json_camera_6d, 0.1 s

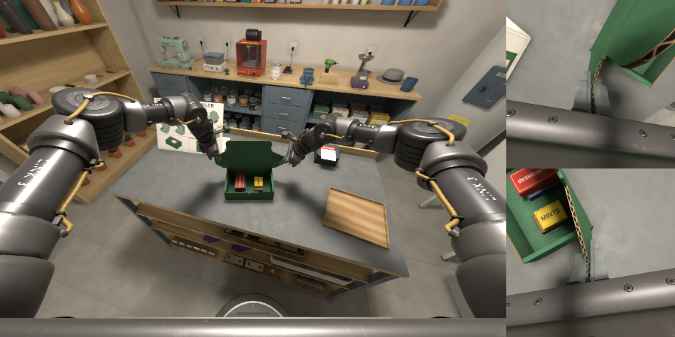R 134 -32 793, -44 37 82, 29 -80 52, 2. L -157 -49 771, 15 49 86, 29 80 -52, 2. Base. Head 0 47. Camera 703, 0 -68 -73
{"right": {"position": [0.134, -0.032, 0.793], "rotation": [-0.851, -0.464, -0.245, 0.289, -0.804, 0.519], "gripper": 0.002}, "left": {"position": [-0.157, -0.049, 0.771], "rotation": [0.944, -0.330, 0.021, 0.293, 0.805, -0.516], "gripper": 0.002}, "base": [0.000, 0.000, 0.000], "head": [0.000, 0.820]}

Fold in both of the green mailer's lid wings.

{"right": {"position": [0.127, -0.021, 0.784], "rotation": [-0.737, -0.663, -0.128, 0.551, -0.700, 0.454], "gripper": 0.000}, "left": {"position": [-0.151, -0.040, 0.765], "rotation": [0.817, -0.556, 0.155, 0.560, 0.697, -0.448], "gripper": 0.000}, "base": [0.000, 0.000, 0.000], "head": [0.000, 0.819]}
